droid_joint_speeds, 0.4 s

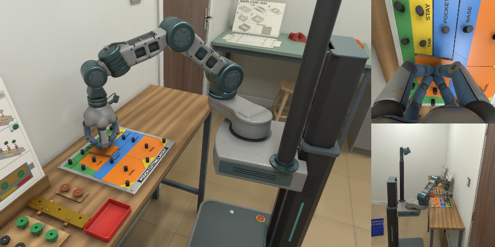R joints 37 -80 43 74 0 63 -86, 545 222 39, 0 0 -100, -62 78 0, 6, tips 0 -13 156, 13 0 157, 0 12 157, -13 0 157. Torso joints 537. Base. Camera 66 929 634, 22 -82 -53, -96 -27 3

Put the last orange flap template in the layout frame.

[0.00, -0.01, 0.03, 0.02, 0.00, -0.05, 0.02, 1.00, 0.000, 0.000, 0.000, 0.000, 0.000, 0.000, 0.000, 0.000, 0.000, 0.000, 0.000, 0.000, 0.000, 0.000, 0.000, 0.000]
